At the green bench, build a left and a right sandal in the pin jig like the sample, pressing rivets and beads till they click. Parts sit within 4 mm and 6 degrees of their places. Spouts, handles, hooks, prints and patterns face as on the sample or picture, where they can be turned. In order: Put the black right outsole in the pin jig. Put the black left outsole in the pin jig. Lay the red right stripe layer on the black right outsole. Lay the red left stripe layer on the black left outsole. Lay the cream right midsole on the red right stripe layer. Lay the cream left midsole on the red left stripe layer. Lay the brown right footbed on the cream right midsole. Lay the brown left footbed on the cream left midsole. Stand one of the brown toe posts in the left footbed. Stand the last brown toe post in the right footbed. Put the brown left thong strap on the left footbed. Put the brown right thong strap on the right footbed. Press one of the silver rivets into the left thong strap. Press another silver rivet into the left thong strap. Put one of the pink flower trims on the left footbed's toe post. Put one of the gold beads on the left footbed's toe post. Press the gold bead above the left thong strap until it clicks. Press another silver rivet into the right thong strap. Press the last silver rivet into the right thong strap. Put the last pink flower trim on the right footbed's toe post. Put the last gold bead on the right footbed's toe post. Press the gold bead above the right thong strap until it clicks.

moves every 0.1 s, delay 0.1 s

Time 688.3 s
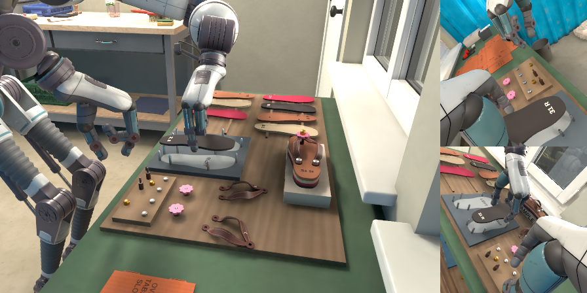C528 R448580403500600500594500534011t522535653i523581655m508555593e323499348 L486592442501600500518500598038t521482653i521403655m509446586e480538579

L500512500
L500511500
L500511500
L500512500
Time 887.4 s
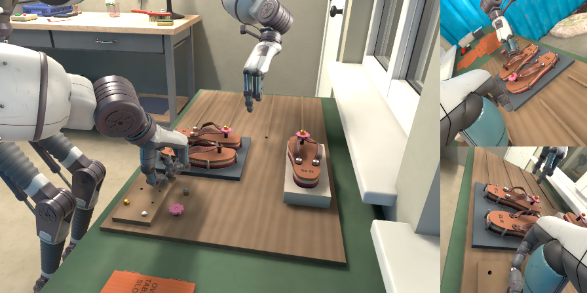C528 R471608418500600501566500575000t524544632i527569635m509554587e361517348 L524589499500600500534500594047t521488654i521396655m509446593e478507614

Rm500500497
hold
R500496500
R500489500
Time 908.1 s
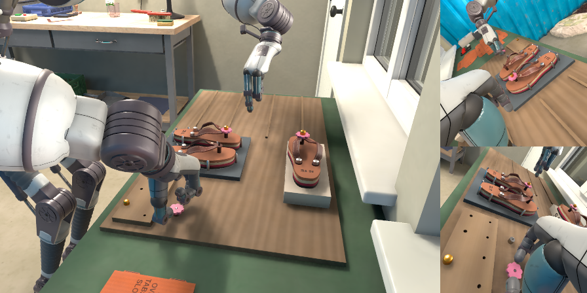C528 R480608391500600501551499586015t524532633i526582635m508554592e366520349 L524589499500600500534500594047t521488654i521396655m509446593e478507614

Rt500503500i501495500
Rt500504500i500495500
Rt500504500i500498500
Rt500500499i500499499
Rt500502498i501497498m500500498
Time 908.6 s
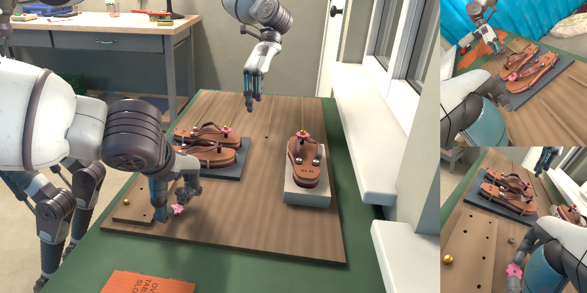C528 R480608391500600501551499586010t524535634i526577636m508554592e366520349 L524589499500600500534500594047t521488654i521396655m509446593e478507614

Rt500503498i501496498m500499496
Ri500495498
Ri500495498m500500496
Rt500504498m500500496
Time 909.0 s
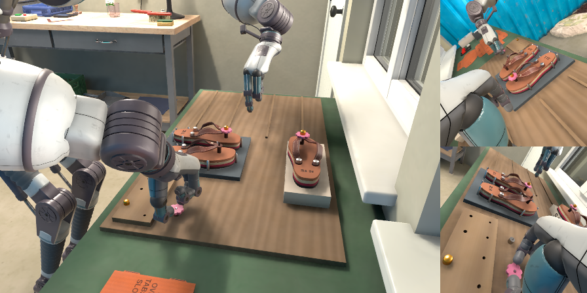C528 R480608391500600501551499586010t524535633i527577635m509553589e366520349 L524589499500600500534500594047t521488654i521396655m509446593e478507614

Rm500500496
Rm500500496
hold
R500498500m500500496
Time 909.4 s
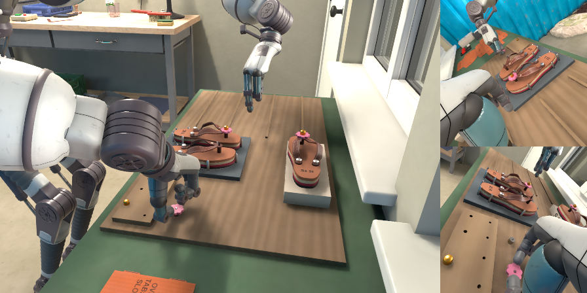C528 R480608391500600501551499586010t524535633i526578635m509554584e366520349 L524589499500600500534500594047t521488654i521396655m509446593e478507614

R500492500
R500485500
R500478500m500502498e497489498
R501471501
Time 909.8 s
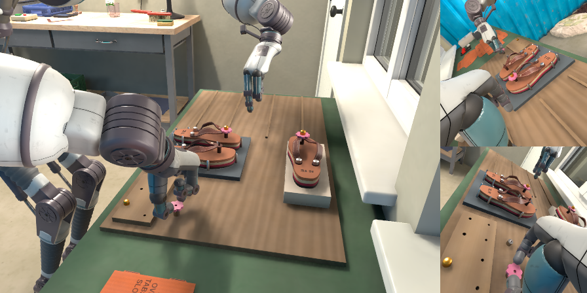C528 R480604391500600501551499586010t524535633i526577635m509554580e365518349 L524589499500600500534500594047t521488654i521396655m509446593e478507614

R503464504
R507467515
R514475528
R521485540500501500500
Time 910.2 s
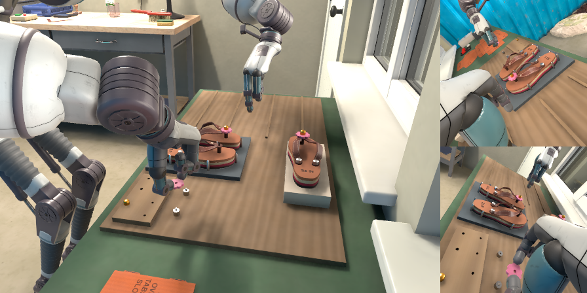C528 R482591395500600501551499586011t524535634i526577635m509556579e366515349 L524589499500600500534500594047t521488654i521396655m509446593e478507614

R524494545
R525499547
R525500547500501500500e535502509
R524499547
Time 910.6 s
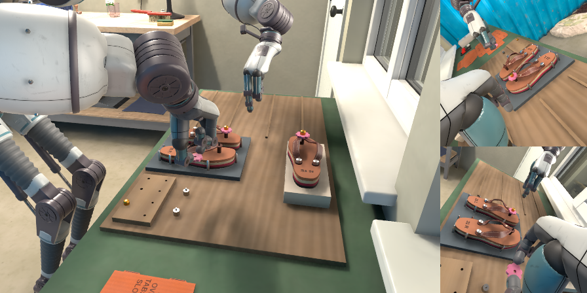C528 R491588414500600501552500586011t524535633i526577635m509556579e380517352 L524590499500600500534500594047t521488654i521396655m509446593e478507614

R524499547
R522501544500501499500
R520503539
R515506529
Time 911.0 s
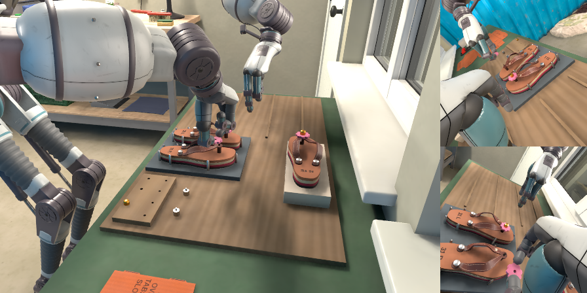C528 R500588431500600500553500585011t524535633i526577635m509556579e391518356 L524589499500600500534500594047t521488654i521396655m509446593e478507614

R509509518
R503509508500501500500
R501505502
R500501500
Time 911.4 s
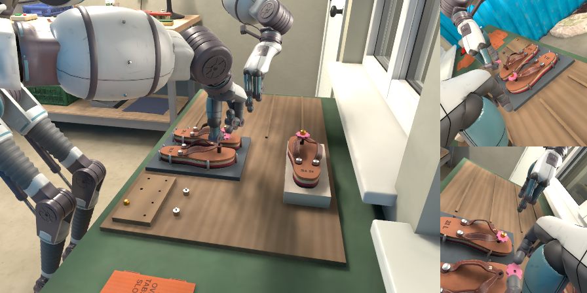C528 R504591440500600500553500585011t524535633i526577635m509556579e398520360 L524590499500600500534500594047t521488654i521396655m509446593e478507614

hold
hold
R499500500
R497501501
R496502501500501500500
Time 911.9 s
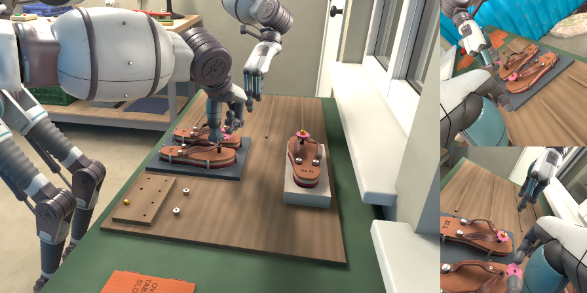C528 R504591440500600500554500584011t524535633i526577635m509556579e397520360 L524589499500600500534500594047t521488654i521396655m509446593e478507614

R495502501
R495502502500501499500
R496502502500501499500
R496502502500501500500
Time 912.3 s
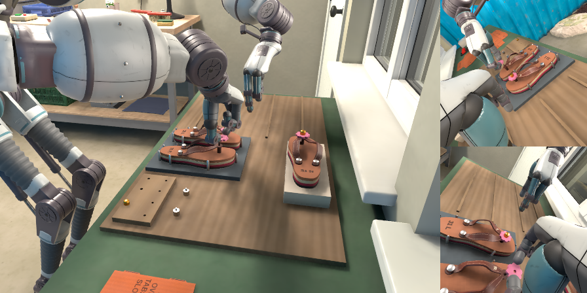C528 R502592441501600500555499584011t524535633i526577635m509556579e396520359 L524589499500600500534500594047t521488654i521396655m509446593e478507614

R496502502
R497503502500501500500e499497499
R499504501
R500504500
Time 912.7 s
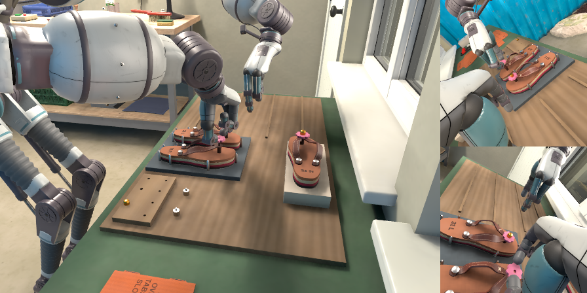C528 R500593442501600500556499583011t524535633i526577635m509556579e395520359 L524589499500600500534500594047t521488654i521396655m509446593e478507614

R499505500
R500504500
R500503500
R500504500
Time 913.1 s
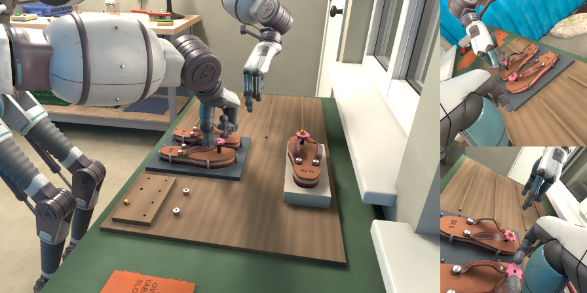C528 R500595442501600500556499583011t524535633i526578635m509556579e395520359 L524589499500600500534500594047t521488654i521396655m509446593e478507614

R500505500
R500504500
hold
hold
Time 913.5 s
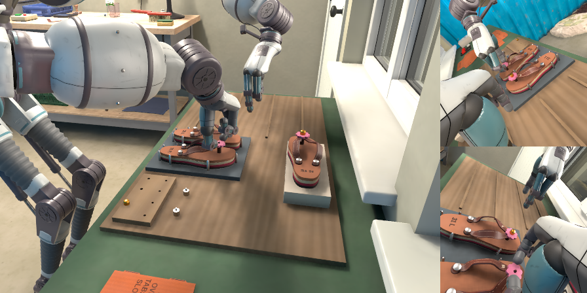C528 R500597442501600500556500583011t524535633i526578635m509556579e395521359 L524589499500600500534500594047t521488654i521396655m509446593e478507614

hold
Rt500502499i501497499
Rt501500500i500499500
Rt500499500i500501500
hold
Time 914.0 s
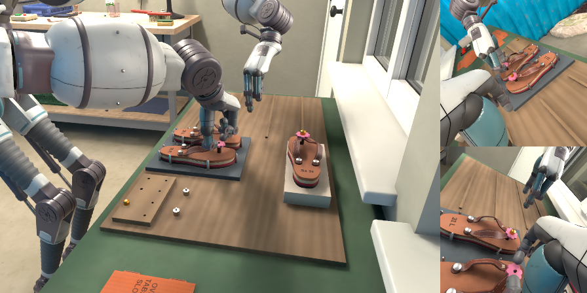C528 R500597442501600500556499583011t525535634i526578636m509556579e395521359 L524589499500600500534500594047t521488654i521396655m509446593e478507614

Rt500498500i500502500
Rt500496500i499506500m500499506
Ri499507500m500498509
Rm500498509
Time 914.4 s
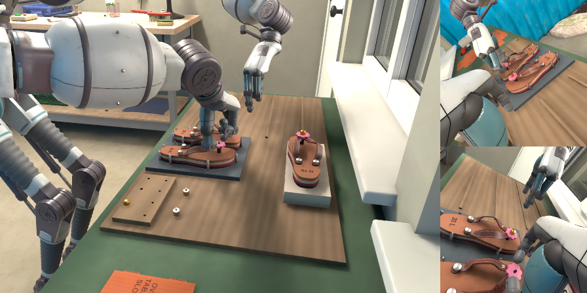C528 R500597442501600500556499583017t525531633i525583636m509554584e395521359 L524589499500600500534500594047t521488654i521396655m509446593e478507614

Rt499500500m500500507
Rm500501505
Rt500501500
hold
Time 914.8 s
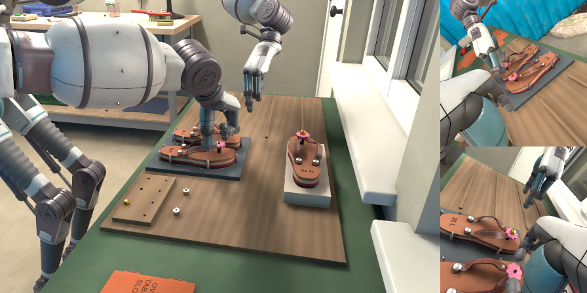C528 R500597442501600500556499583018t524531633i525586636m509554592e395521359 L524589499500600500534500594047t521488654i521396655m509446593e478507614

Rm500500501
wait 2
R498495498
R494490494500499500500t500501500i500498500
R486488485500497500500t500505500i501494500
R477490477500495500500
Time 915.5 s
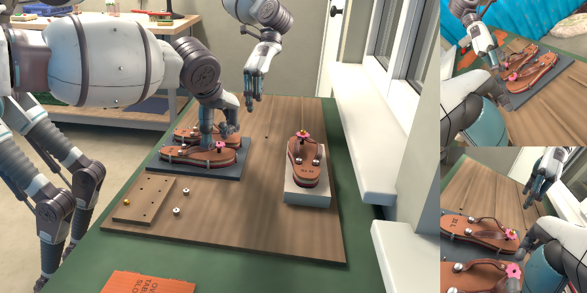C528 R500595441501600500556499583018t524531633i525585636m509554593e394520358 L524590499500600500534500594047t521488654i521396655m509446593e478507614

R470494470501494500500i501495500
R466497465501493501500
R464500463500492501500t500501500
R464501464500492501500t500499500e464492490
